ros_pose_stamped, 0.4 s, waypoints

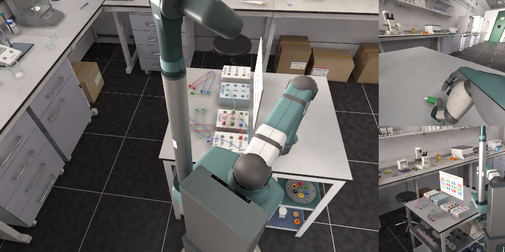R 578 76 30, 36 51 -78, 82 -58 0, 13, tips 17 27 106, 17 67 108, 6 43 74. Base. Camera -366 -159 1173, 46 45 -76, 66 -75 -5
pose: {position: {x: 0.5783, y: 0.0757, z: 0.0302}, orientation: {x: -0.839, y: -0.433, z: -0.292, w: 0.153}}
gripper: {position: 0.0128}
thumb: {thumb_x: 0.0169, thumb_y: 0.0271, thumb_z: 0.1063}
index: {index_x: 0.0175, index_y: 0.0666, index_z: 0.1075}
middle: {middle_x: 0.0061, middle_y: 0.0434, middle_z: 0.0743}
base: {forward: 0.0000, left: 0.0000, turn_left: 0.000}

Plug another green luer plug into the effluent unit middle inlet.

pose: {position: {x: 0.5892, y: 0.0946, z: -0.0010}, orientation: {x: -0.832, y: -0.425, z: -0.316, w: 0.166}}
gripper: {position: 0.0129}
thumb: {thumb_x: 0.0169, thumb_y: 0.0269, thumb_z: 0.1064}
index: {index_x: 0.0168, index_y: 0.0663, index_z: 0.1077}
middle: {middle_x: 0.0060, middle_y: 0.0435, middle_z: 0.0739}
